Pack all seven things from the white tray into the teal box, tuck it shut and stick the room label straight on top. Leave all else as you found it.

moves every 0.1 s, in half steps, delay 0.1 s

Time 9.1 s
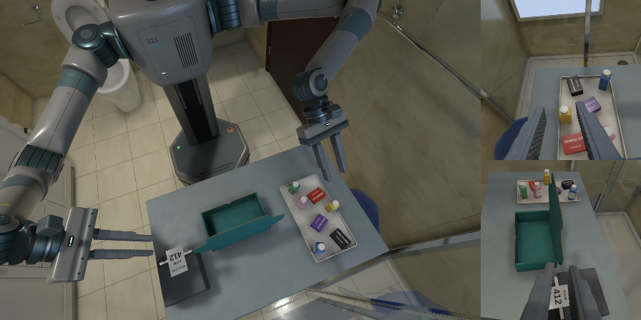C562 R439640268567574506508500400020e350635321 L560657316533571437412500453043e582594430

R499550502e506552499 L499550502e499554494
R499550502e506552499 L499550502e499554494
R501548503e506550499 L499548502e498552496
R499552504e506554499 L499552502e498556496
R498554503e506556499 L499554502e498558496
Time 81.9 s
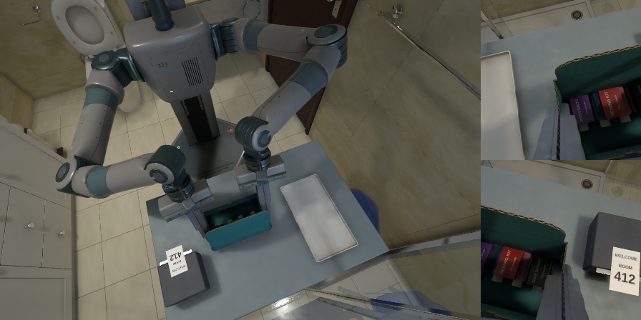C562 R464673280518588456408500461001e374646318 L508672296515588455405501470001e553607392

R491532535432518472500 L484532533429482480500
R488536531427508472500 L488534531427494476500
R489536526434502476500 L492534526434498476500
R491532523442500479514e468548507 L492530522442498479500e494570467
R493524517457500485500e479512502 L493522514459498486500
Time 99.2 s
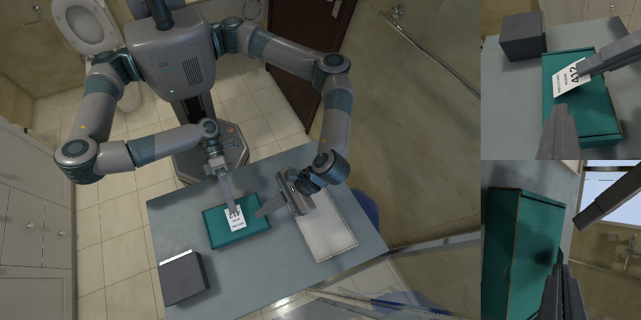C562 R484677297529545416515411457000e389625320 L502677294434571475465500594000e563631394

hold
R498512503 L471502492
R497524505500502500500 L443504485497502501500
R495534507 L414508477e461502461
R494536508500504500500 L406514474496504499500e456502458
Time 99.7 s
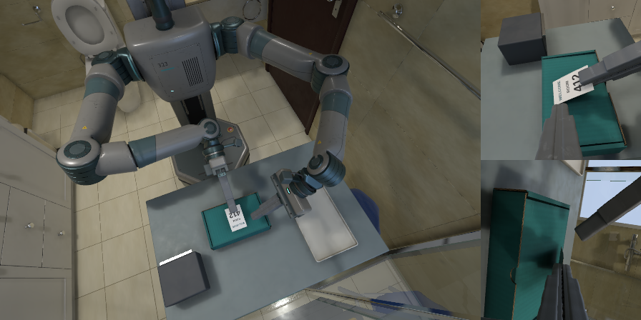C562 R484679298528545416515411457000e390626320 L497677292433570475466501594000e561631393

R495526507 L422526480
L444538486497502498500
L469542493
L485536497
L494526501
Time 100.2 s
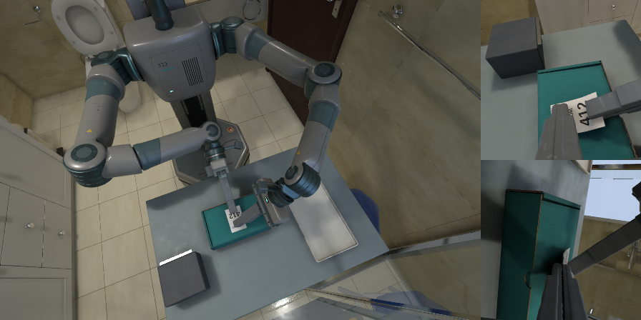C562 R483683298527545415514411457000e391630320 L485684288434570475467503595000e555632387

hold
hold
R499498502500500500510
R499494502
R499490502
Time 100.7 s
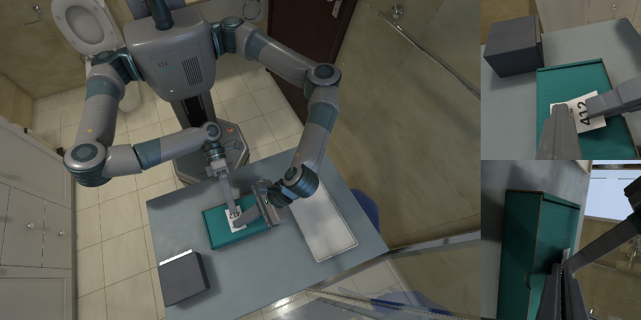C562 R483683298527545415514411457011e391630320 L485685288433570475467503594000e555634387

L498508503
R497494505
R492496519
R484498537e508492503
R477496557e513466506
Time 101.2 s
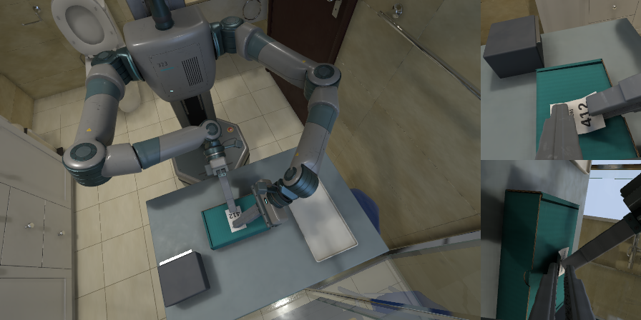C562 R483682300527546415514411457010e391629320 L484685288433570475467503594000e555634387

R469490566501500498500e515438513 L501506503
R454476556507500490500e482424509 L501498503
R438464537516502480500e431444498 L498488506
R425456514534504465500e364468489 L490482525
R421452499549506454540e317494487 L482482541
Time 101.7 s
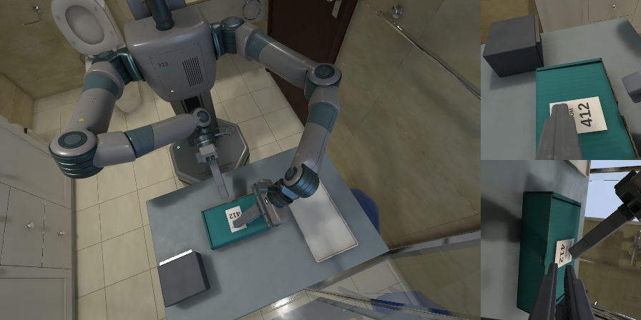C562 R475679310530548417509412453010e390619322 L485685289433570475467503594000e555634387

R420448493558508448540e295508497 L484500540
R422446493562510448540e301518510 L491518528
R428448492556512458511e324510519 L496522512500502500500
R436452490544510467500 L499512504
R456466494528506481500 L499496502
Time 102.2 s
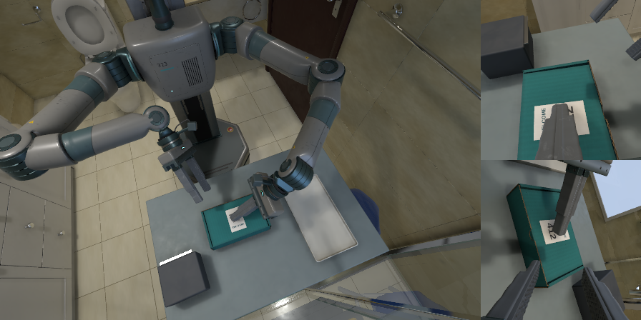C562 R459669308544564437480439424060e354619321 L482685294434570475468503595000e559633390

L498486506
R490492500 L493480524
L486482544
L488500543
L491518528
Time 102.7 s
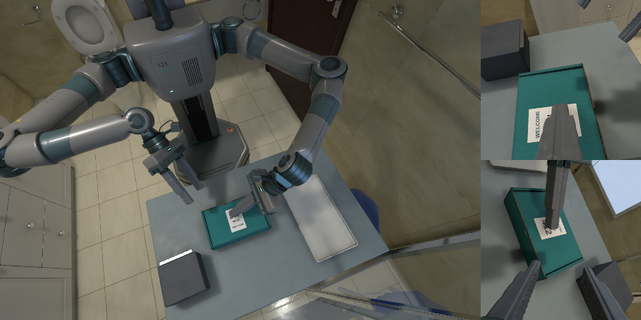C562 R455666307547567442475448419060e342619324 L481683298434570475468503595000e560631392

L496522512
hold
L499506502
hold
hold
hold
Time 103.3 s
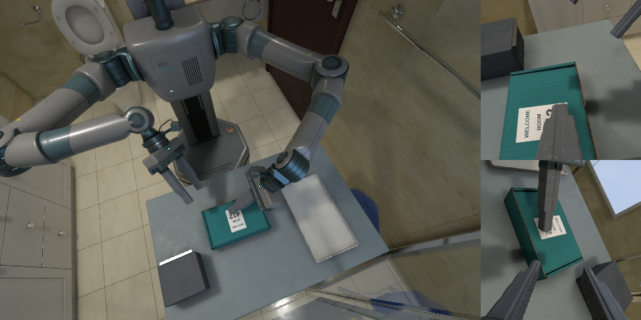C562 R455666307547567442475447419060e342619324 L481686300433570475468503595000e562632394

hold
R502500501
hold
R500500500
R500500500
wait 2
L507476505
L520446506501496498500
L554424513502490501500e523460533
L589422523502482501500e540458555
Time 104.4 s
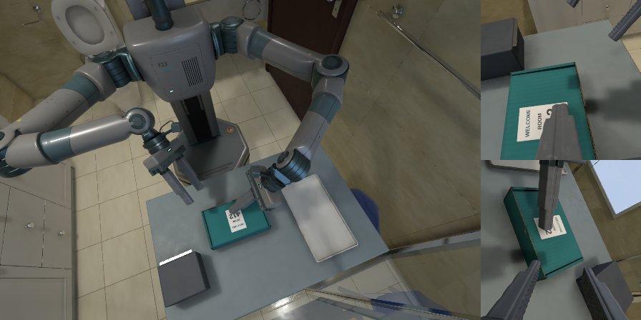C562 R455667307547567442475447419060e342619324 L482683300433570475468503595000e563631394

L618432530503478502500e552468572
L628438533503476502540e550474571
L619446529503480502540e542478566
L599456525503486499540e531486550
L564470517503492499527
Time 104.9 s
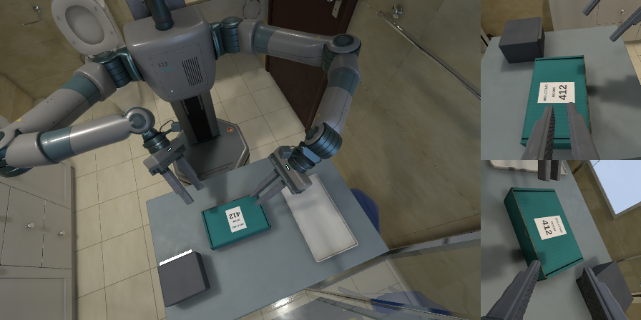C562 R455666307547567442475447419060e342619324 L503670305437570467455501589034e572624408

L533484508
hold
L502496501
hold
hold
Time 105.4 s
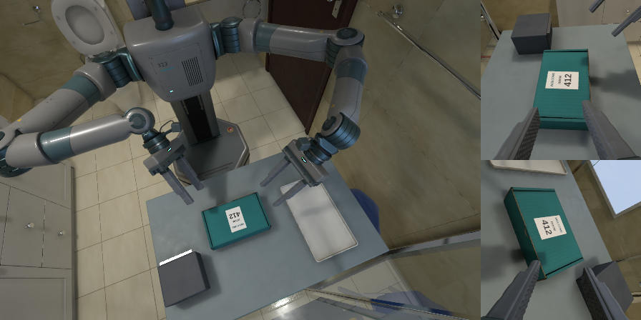C562 R455666307547567442475447419060e342619324 L511666306438571466452500588061e574622412

hold
hold
hold
hold
hold
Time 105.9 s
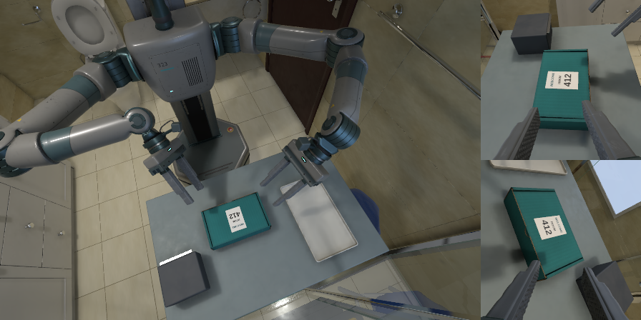C562 R455666307547567442475447419060e342619324 L511666306438571466452500588061e574622412

hold
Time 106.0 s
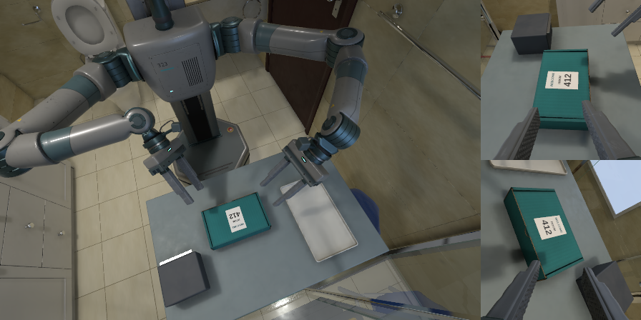C562 R455666307547567442475447419060e342619324 L511666306438571466452500588061e574622412

hold
hold
hold
hold
hold
hold
hold
hold
hold
L499498502
hold
hold
hold
hold
hold
hold
hold
hold
L499498502
done
